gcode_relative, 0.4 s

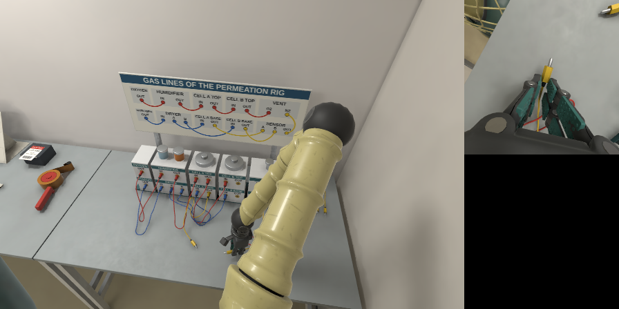R 468 -409 911, 2 5 -100, 99 -11 1, 13. Camera -8 -194 1945, 69 -25 -68, -32 -95 3

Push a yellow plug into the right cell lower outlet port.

G91 G1 X37.0 Y-24.2 Z20.7 A0.0 B0.5 C-29.5 S0.3
